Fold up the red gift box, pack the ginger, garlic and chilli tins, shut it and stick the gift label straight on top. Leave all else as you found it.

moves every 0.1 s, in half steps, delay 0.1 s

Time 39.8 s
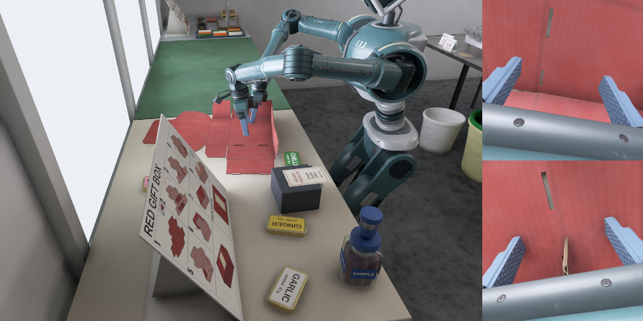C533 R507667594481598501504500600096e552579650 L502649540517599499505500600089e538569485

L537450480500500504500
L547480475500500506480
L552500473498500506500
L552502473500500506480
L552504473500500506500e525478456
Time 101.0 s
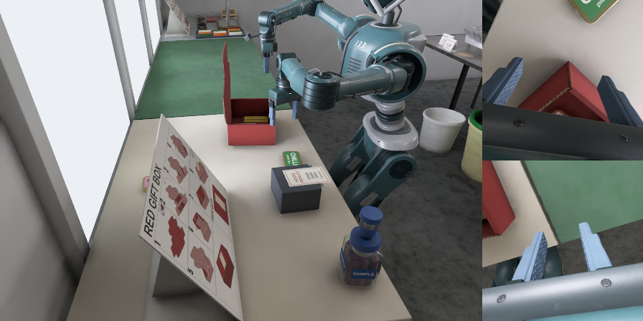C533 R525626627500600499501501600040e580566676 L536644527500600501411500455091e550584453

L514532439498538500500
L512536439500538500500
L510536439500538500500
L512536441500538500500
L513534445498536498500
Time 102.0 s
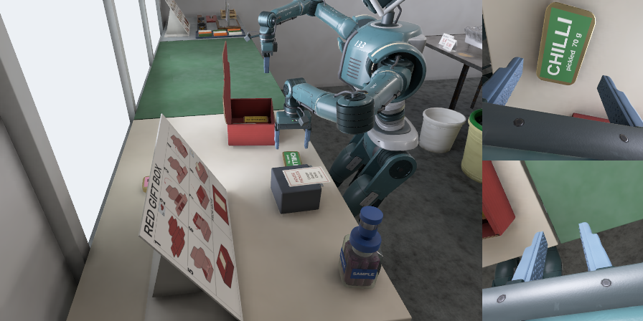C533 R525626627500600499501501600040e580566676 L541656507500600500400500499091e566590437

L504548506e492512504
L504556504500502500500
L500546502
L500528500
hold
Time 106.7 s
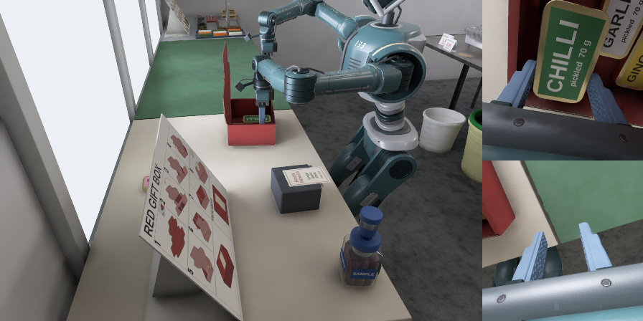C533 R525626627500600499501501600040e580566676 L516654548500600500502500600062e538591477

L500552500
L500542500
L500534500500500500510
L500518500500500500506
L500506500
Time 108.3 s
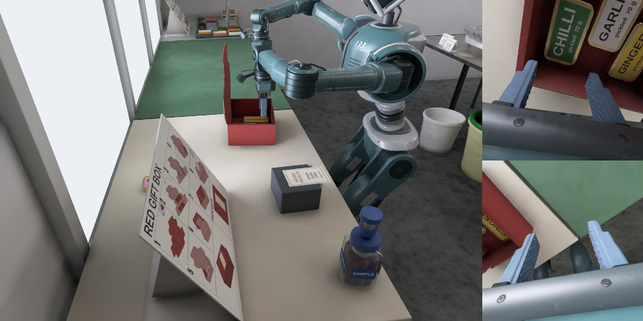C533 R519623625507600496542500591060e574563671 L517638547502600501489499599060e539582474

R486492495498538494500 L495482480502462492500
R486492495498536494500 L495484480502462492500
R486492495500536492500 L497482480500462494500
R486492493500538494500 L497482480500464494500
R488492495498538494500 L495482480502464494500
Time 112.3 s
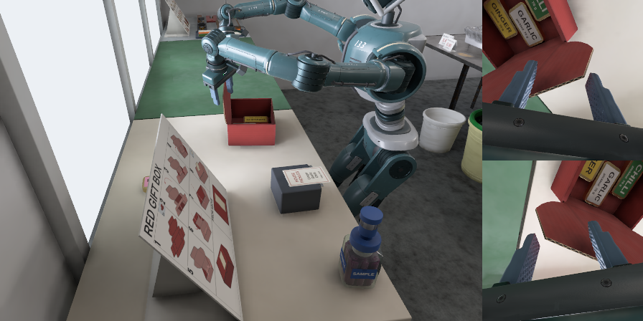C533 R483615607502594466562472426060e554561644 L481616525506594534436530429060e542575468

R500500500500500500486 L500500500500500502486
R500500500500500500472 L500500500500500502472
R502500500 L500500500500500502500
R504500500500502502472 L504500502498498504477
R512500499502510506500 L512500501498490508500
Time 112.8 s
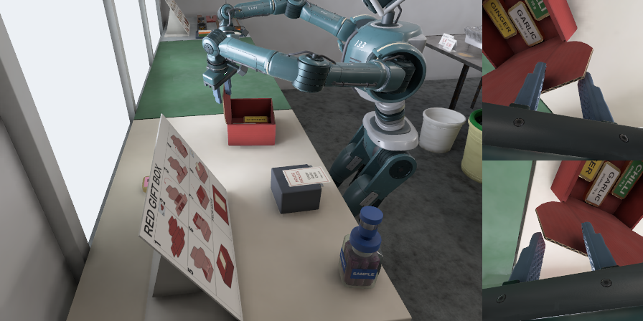C533 R483615607502594466562472426036e555561645 L481616525504594534436529429031e543575467

R522498499503520510485 L522498501497480512490e523486458
R528496494505528512500e541472546 L528500502495470512500e529482458
R528496492505534512495e541476542 L528500506495466510495
R527496488507536510500e534474528 L527498510495464508500
R523498489506536508500e527476516 L523500511494462506500
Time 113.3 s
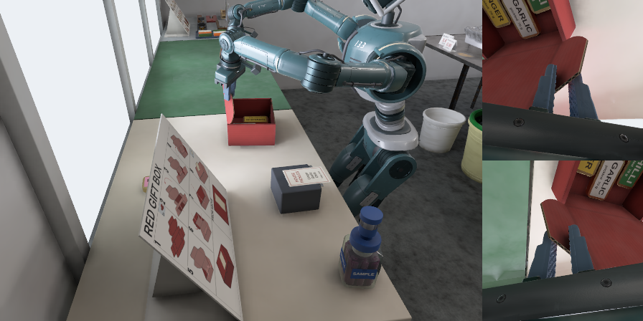C533 R489615605487595471546480414016e564554655 L487616526488595530450520416016e549571458

R521498485506536506500e519482509 L521498515492462506500
R521498481506538506497e512482501 L521498517492462504497
R519496479508538505500e507476490 L519498521492464504500
R517498477508538504500e503476480 L517500523492462504500
R514498467502536500503 L516500531496462502503
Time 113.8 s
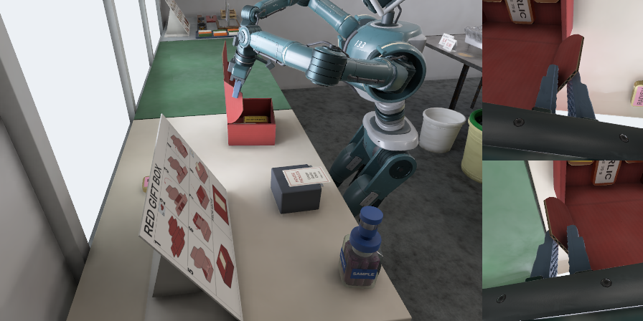C533 R494615601474595484516488402012e567549654 L493616530474595517480512403012e550565460

R512500461498536498506 L512498539502464498506
R503500456496532498500 L505498546504468496500
R497500450494528498504 L497500550506472498504
R487502449494524496500 L487500551506476498500
R481502459494520496500 L484500541506480498500
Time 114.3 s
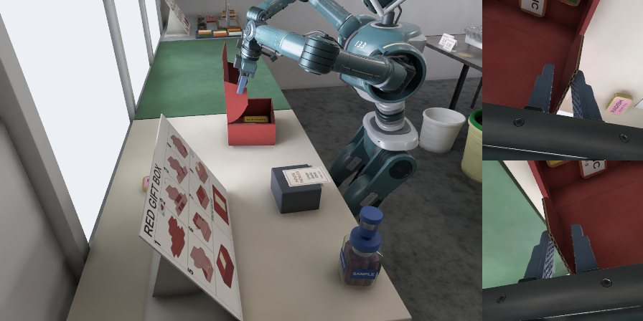C533 R496614590471595490487486402023e563545644 L494615541472595511509514401023e545562470

R496498494498508498500 L496498506504492500500
R516492535500494502500 L516492467500506500500
R531478554502488502500 L529478448498512502500
R535464554504488502500 L531466446498514502506
R528460538502498500500 L523460445500510500500
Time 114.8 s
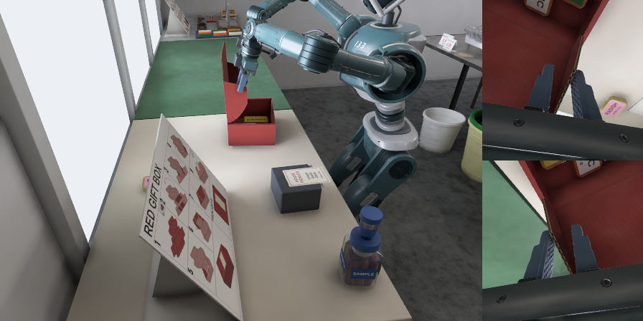C533 R498612594471595490486486402022e568544650 L497612538471595511510515402023e549561463

R519464521498512498497 L511460447506502498521
R508476500496526496500 L489468455514492495500
R497488482494534496500 L472482464520484493520
R490496475494538496500e484492471 L462490468522480493500e509510481
R490498473492538496500e482498473 L460492468522478493519
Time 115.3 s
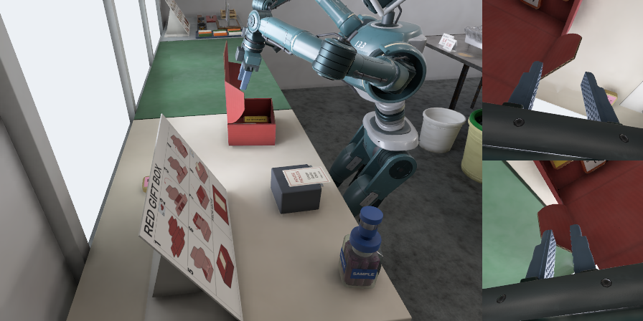C533 R501605595471595492469483406019e570540649 L495604526474594520515525404057e554563454

R492498474492538496500e484496471 L460490470524478493500
R490498475492540496496 L460488470524480493520
R490498475492540496500 L460488468524480493500
R490498475492538496496 L462490468522480493520
R493498476494538496500 L462490470522480493500
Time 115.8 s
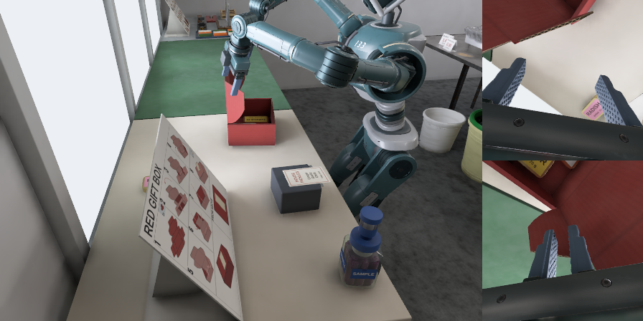C533 R499604588472596495438479425014e567539641 L485602518475590535535542416091e555567451

R493498476494538496500 L464490474522480495500
R491496477492538498500 L477494483514488497500
R490496475492538498500 L492498493
R492498474492538496500
R492498474492538496496
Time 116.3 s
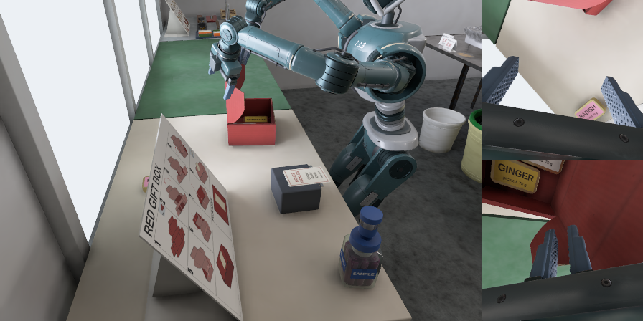C533 R496603582474597499415476453014e564537631 L479600513474587543545550426100e555569450

R490498475492538496500
R490498475492538496500e484510475
R490498475492538496500e483514477
R488498475494536496500
R477498477494530498500
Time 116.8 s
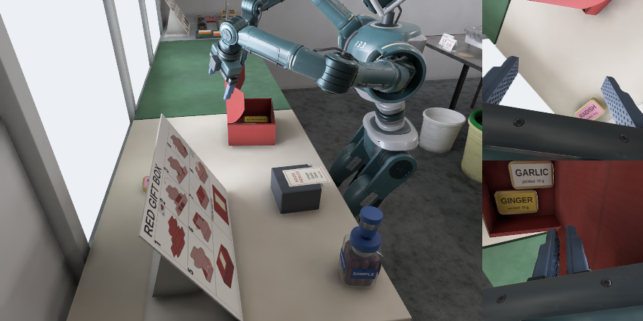C533 R494603575477597500403477487010e561539624 L479600513474587542545550426100e555569450

R463500482494524498500
R457504491496514498500
R462512496
R476522499
R492530500
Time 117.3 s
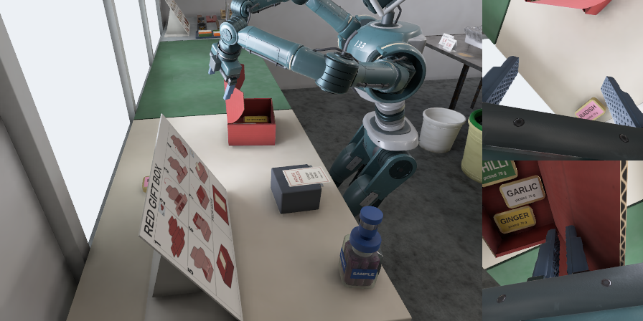C533 R485604572479598500402479502010e556545617 L479600513474587542545550426100e555569450

R500524500
hold
hold
hold
hold
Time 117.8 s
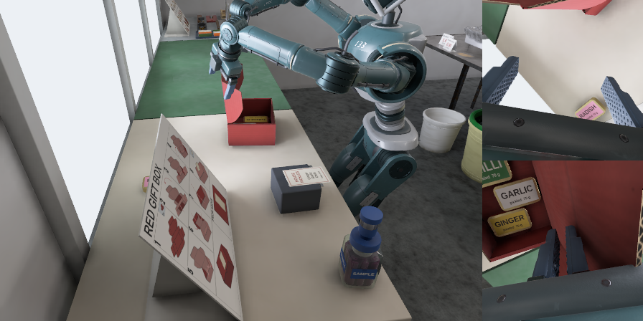C533 R484605572477597500403477502010e556545617 L479600513474587542545550426100e555569450

L498502502
L496502502
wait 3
R502518502500500496513
R504516502500500496528
R506514502
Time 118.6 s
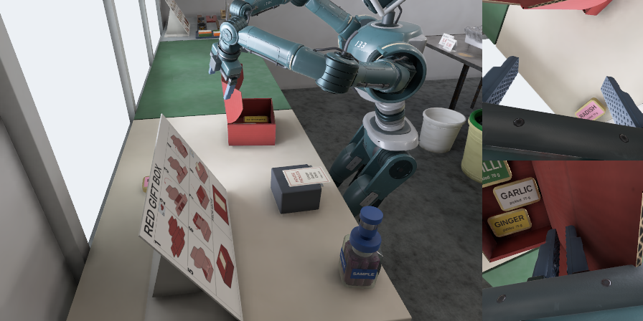C533 R484606572477597500403477502017e556544617 L479600513474587542545550426100e555569450

R510514501502500496519
R528520502500500498500
R548528501500500502500
R560546502502500502500
R558564502502500500500
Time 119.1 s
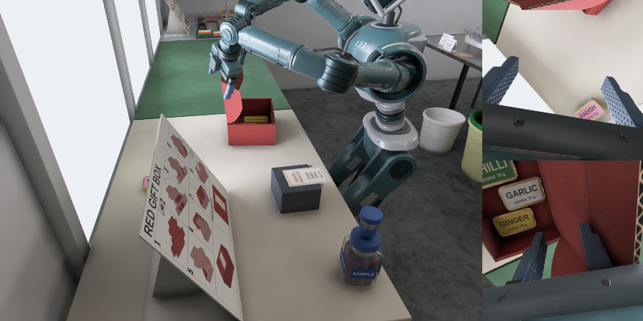C533 R491607572474597500404474503040e560539622 L479600513474587542545550426100e555569451

R546570503
R536570502
R526572502
R514574503
R498574502
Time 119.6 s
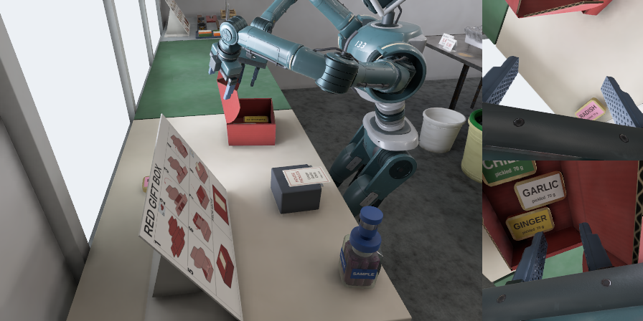C533 R501624572474596501404474502040e560540622 L479600513474587542545550426100e555569451

R486566501
R486542501
R494516500
hold
hold
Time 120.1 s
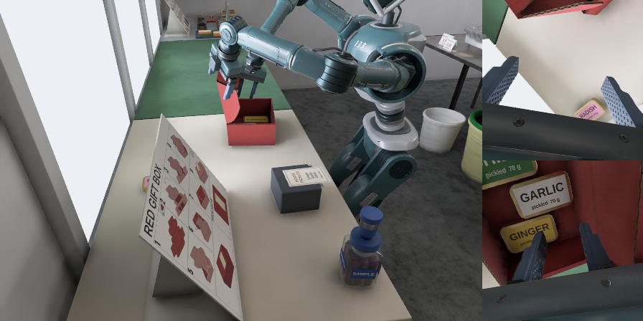C533 R499635572474597501403474502040e556545620 L478600513474587542545550426100e555569451

R508462502 L506508534502502500500
R518424503500498500500 L512516567
R527406512498494500500 L517518579502502502500
R532412528498490498500 L516518571
R535422548498482498500 L514520565
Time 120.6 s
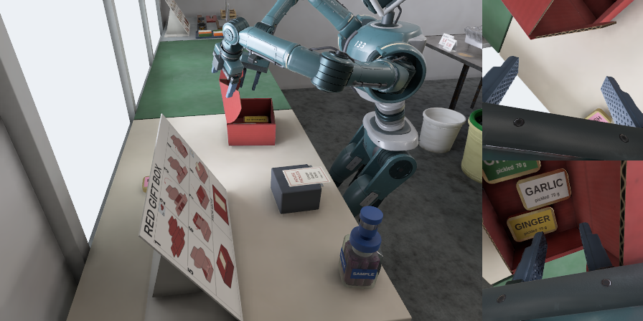C533 R503620574474597500403474500040e564537628 L481603526474586544544551426100e552569454

R538434566498472500505 L512518559
R529444576498466500500 L508512540e491492517
R515452575498464498507
R496464570498464498500 L500500500500500500500
R484474567498464500508
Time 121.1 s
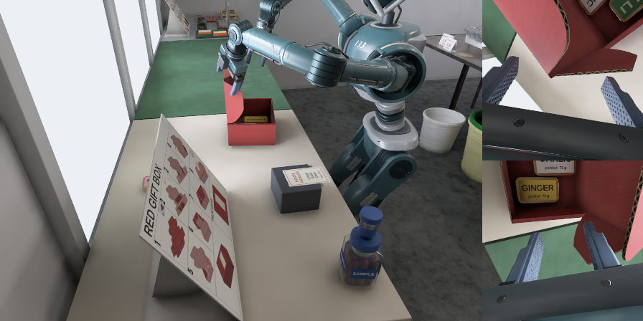C533 R510604591476597490407474474052e575538651 L483606536474586544544551426100e550568458

R476480566498462500500
R472482562498462500505
R457486551498462500500
R438492536496464498500e468528494
R415504515498466498500
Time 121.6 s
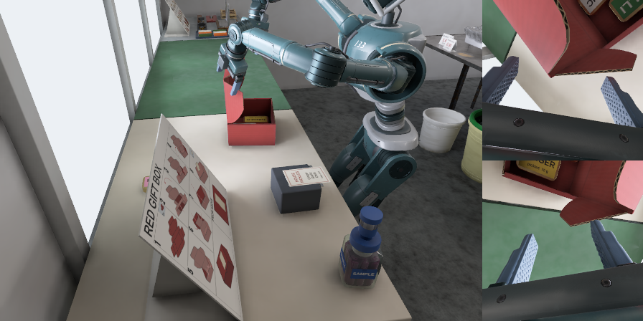C533 R502599607481596480421473445065e573547659 L483606536474586544543551426100e550568458

R404514498498470500500
R419530479498476502500
R446544467498484502500
R479556459500490502500 L500500500
R502558460
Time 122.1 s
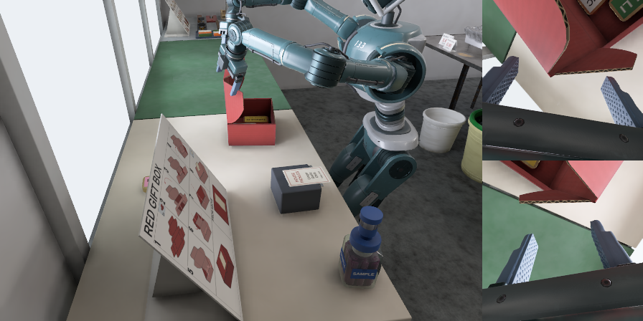C533 R483606604486596474434472430065e559555648 L483606536474586544544551426100e550568458

R508538471 L500500500
R505514490
hold
hold
hold
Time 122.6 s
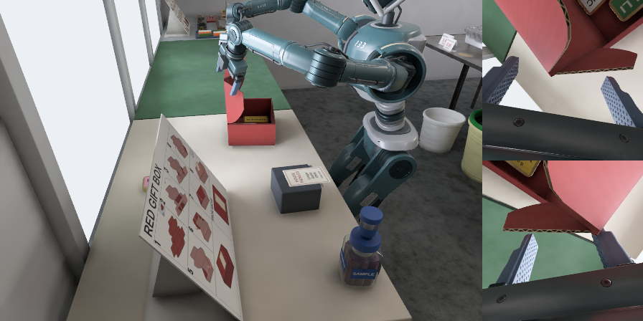C533 R484613599486596475435472429065e558556648 L483606536474586544543551426100e550568458

hold
hold
L502500500
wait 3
R499500482500500500514 L507502514
R500500462500500500524 L514504529
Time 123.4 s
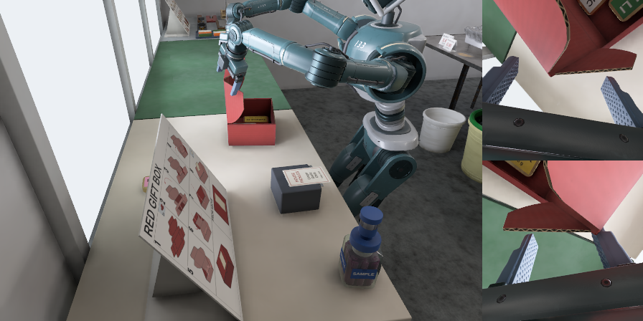C533 R484613598486596475435472429067e558556647 L484606537474586544544551426100e550568458

R503500452 L518504537498500500500
R507502455500500500516 L518506537
R507508457 L514510539500500500500
R506516460498500500492 L512516535502502500500
R514520475 L521518521506508502500
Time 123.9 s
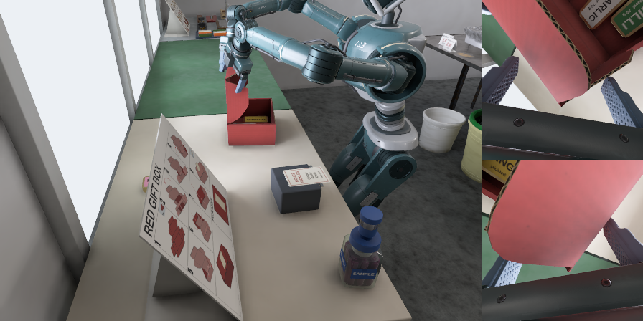C533 R485614587486596475435472429092e555556641 L488608546474586544543551425100e547567462

R526518494500500500488e511490511 L535516508508514504500
R532516504 L542516501510518505500
R532518504 L544520503510520505497
R532522502 L542524503508522504496
R530524500 L540528502506524502500
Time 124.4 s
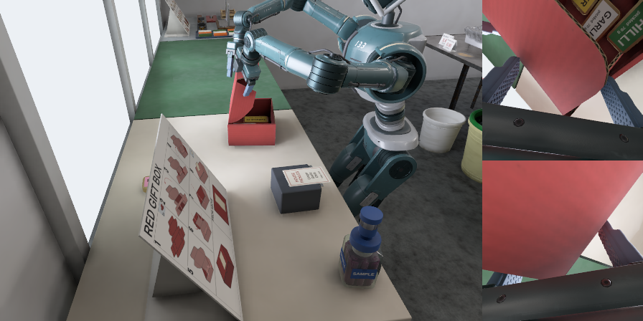C533 R493619586486596475435472429080e559554646 L498612548478580555529560425097e551572454

R528526500 L540532502504526500503
R526526500 L538536502504526500500
R524528499 L536536504502526500500
R524532499500500498503 L536540502502526500500
R520532499 L532542502500526498500
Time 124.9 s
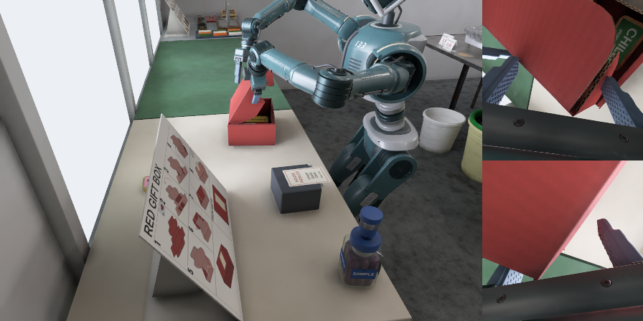C533 R500626586486596475435472429080e560554649 L509618548491576564510565424101e554580449

R518534499498502500503 L530544500498528498500
R516534497498502500500 L526546498498528498500
R514536499 L522546499498528500497
R510536497 L520546497496526500500
R510534497 L520544497494526500500e491514511
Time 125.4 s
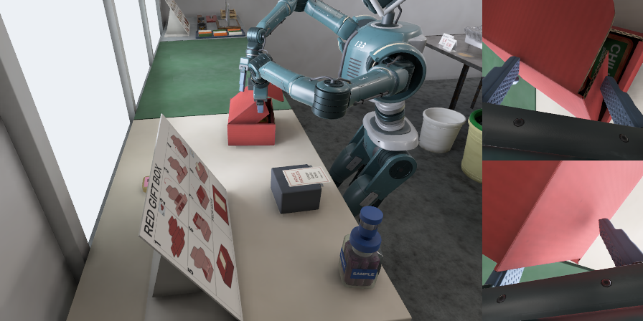C533 R505635586486596475435472430084e560556651 L516629548507577564490564424098e553586449

R506520498 L512528497496516498500e494504506
hold
L500504500500500500500
R500500500500500500503 L500502500500500500503
R500502500498498502500 L502500498500500500490
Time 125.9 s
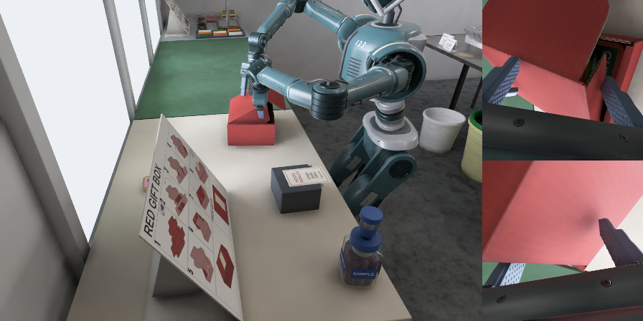C533 R505638586486596475435472430085e559556650 L518632547512578562485563424099e552587450

R500504502493492512500e510518527 L507486486500498500490
R498506506487486523500 L518470475498496500490
R498514508485490523500e519532545 L541460477494488498488
R498520506489494517500e512532535 L563460486490478495474
R500518504495498508497 L570464494490474493500
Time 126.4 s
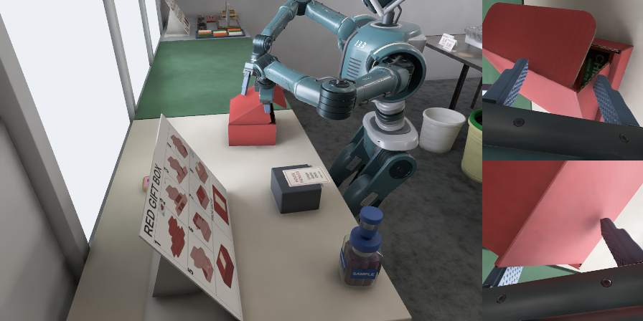C533 R505640587474590465446456428087e563562660 L526625543508580560493560420071e558582444

L564470500490474493478
L545482511490476493500
L528494526490476495481
L512504539492478495500
L503510546492480495481
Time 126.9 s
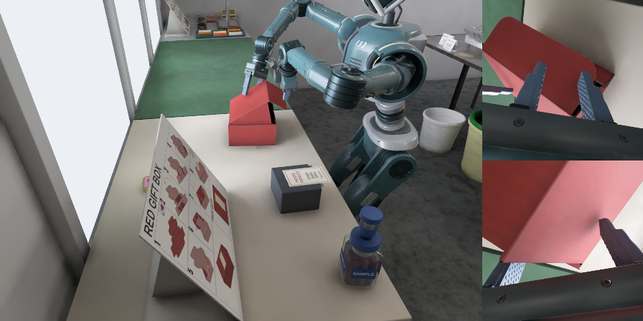C533 R505640587473589464447455428084e564563660 L537621547500585553514553416035e557575446

R498512500500500500503 L499514550492480495500e463470550
L497516552492482496483
L498520558494484496500
L498524562496488496488
L496530558
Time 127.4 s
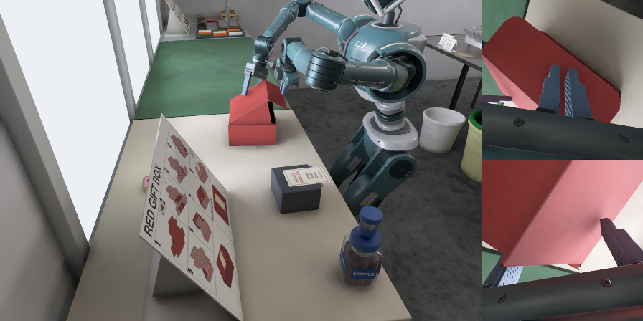C533 R505640587473589464447455428087e563563660 L537626562496588547529546416000e547570461

L491534549
L486532527500500504500
L483526511501500510500
L480522501501500514500
L478522501501500516500
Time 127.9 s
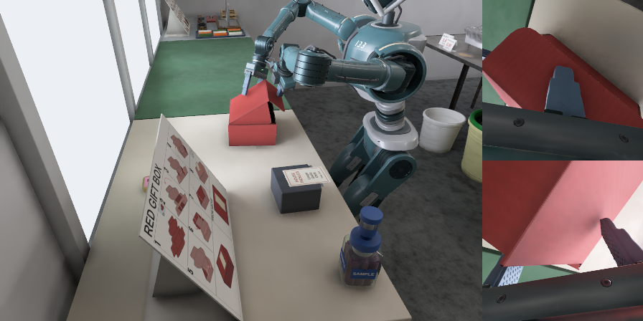C533 R505640587473589464447455428087e563563660 L534633568490588547526548416000e543572468

L474520502501500518500
L474518502499500520500
L472514502499500520500
L472512502501498518500
L470510502501498516500e498498506
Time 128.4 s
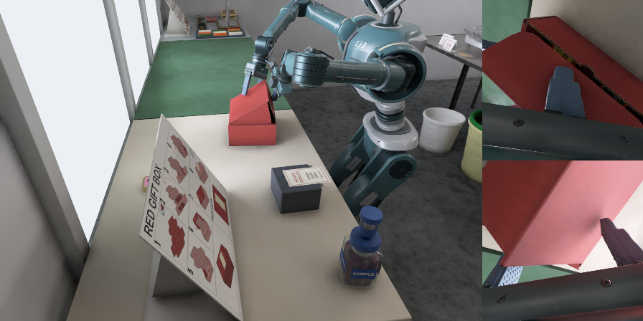C533 R505640587473589464447455428087e563563660 L528637569476585548518552417000e542573469

L470506502499500512500
L478502501498500508500
hold
hold
hold
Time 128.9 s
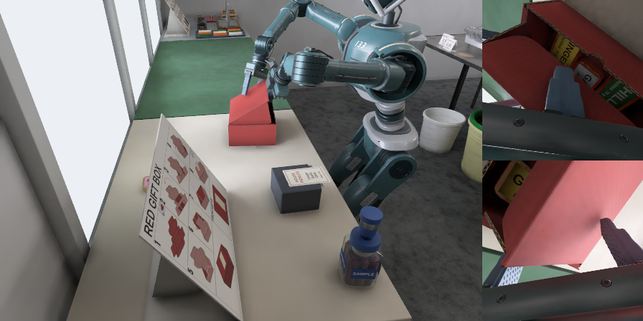C533 R505640587473589464447455429087e563563660 L524638569471583547515553416000e542572470

R502516500502494498495 L500510500500498500500
R504518498506490496490 L504518500
R504518498508490494500 L504522500500498500500
R504518498510492493500 L504522500
R504518498510492493500 L506520498
R506518498512492493500 L506518498
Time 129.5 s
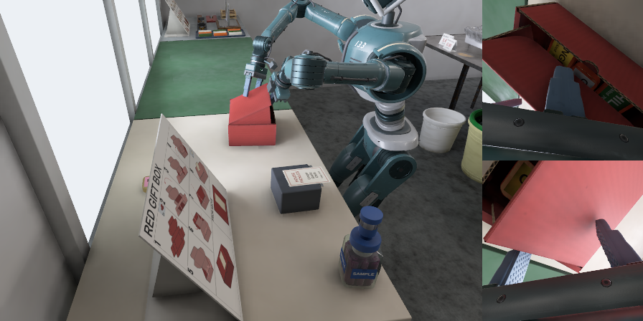C533 R506641586478592467450461423076e561563658 L526642569470583547516553417000e541576471

R506520500512494493500 L506512498
R506520500513494491497 L510504497500498498500
R506522502513494491500 L526496498
R506524502515494489496 L536486494e504490496
R506524500521494487500 L524466470502498500500e518478469
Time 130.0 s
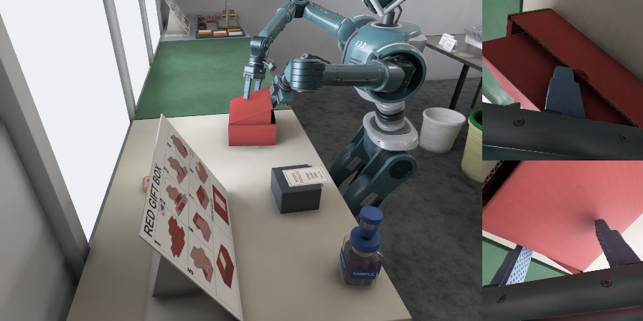C533 R506642586484595474452469418074e559563653 L531643569471583547517553417000e541576470

R506528500527496484497 L496448442504494502500e538470432
R506528500531496482500 L471458418508488504500e554484404
R506528500529496482500 L454480411512484503500e562510400
R506528500529496482500 L446492407514480505500e568524404
R504528500527498484500 L446496405514480505500e575526409
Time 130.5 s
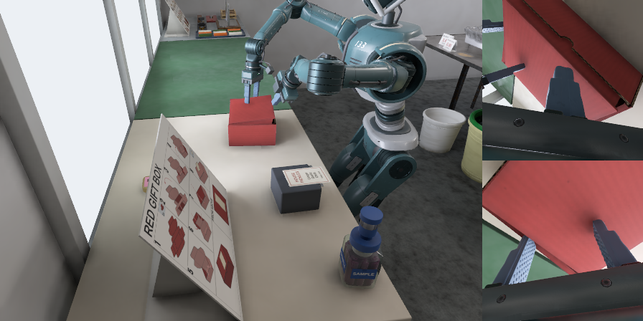C533 R507645586496600494453493412071e552561640 L526634551463579550523559423000e555575448

R504524500519500489500 L452496403514480507500e579530421
R504518500508500496497 L458496400514478507500e588528424
L466498398516476507500e594530434
L472498396516476507500e602530438
L481500393516476507500
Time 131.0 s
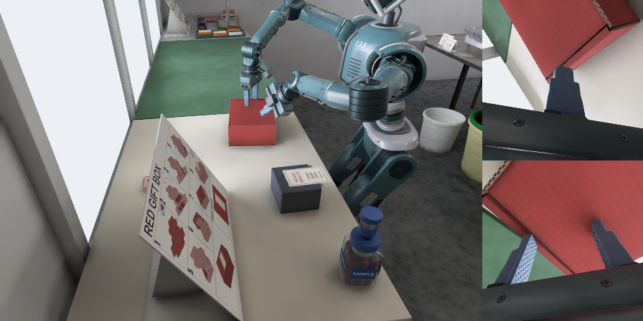C533 R506646586500600503453503412067e551561636 L515633525448568551533571438000e579583429

L489502392516476507500
L499502392516476507500
L512502395516476507510
L528504400514478507507
L544506405514480505510e636532502
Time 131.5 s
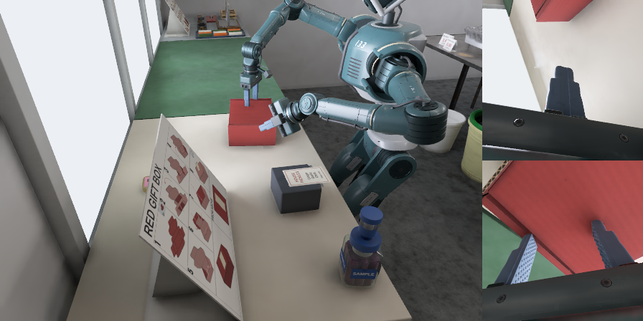C533 R506646586500600503453503412067e551561636 L515633497433557548539582458003e611591421

L559506414514482505500
L571506423512484505505
L580508433510486503500
L584508435510486503505e640508560
L586508433510486503500e639536582
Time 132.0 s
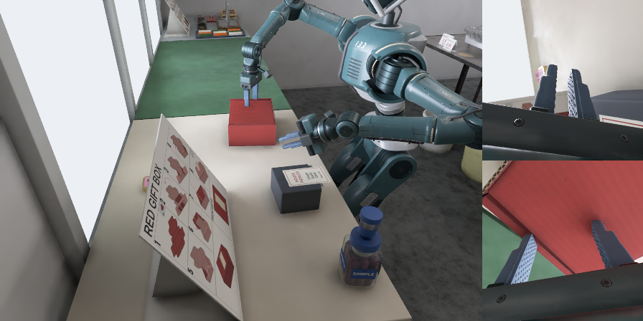C533 R506646586500600503453503412067e551561636 L533634476424549543541587474019e649594430

L580506439510488505505e622544591
L567506452508490505500e591530581
L550504465506492504500e560506558
L542502469506494502500e540466536
L542502469506494502505e523416515
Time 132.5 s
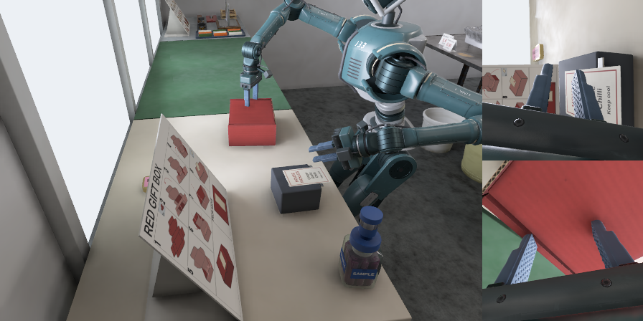C533 R506646586500600503453503412067e551561636 L551635462417542537539591485025e671598448

Re496508492 L540502467504494502500e508392502
L538502468504494504500e492394498
L536502468504494504500e488400499
L534502468504492504500e482416499
L521500479e486448499
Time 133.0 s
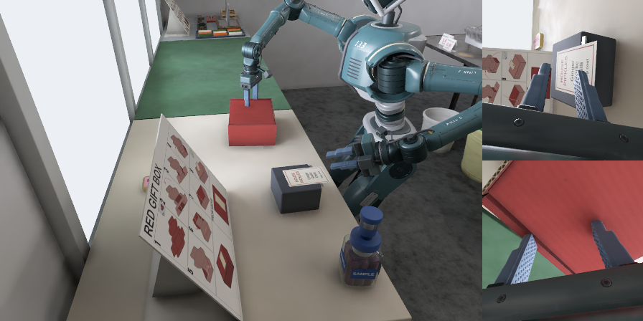C533 R506646586500600503453503412067e551561636 L562637453415540534539591491030e670572449

L507500492e494482500
Le496498498
hold
hold
hold
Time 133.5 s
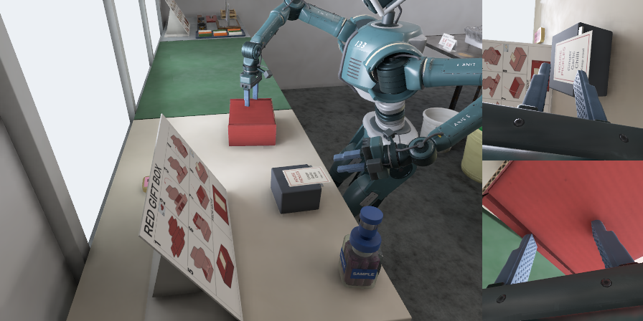C533 R506646586500600503453503412067e551561636 L564637452414539533539592492030e669569449

hold
L496500500
hold
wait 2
R504474504 L496522504505500512500e504540492
R504436504 L494544506509498523500e503576484
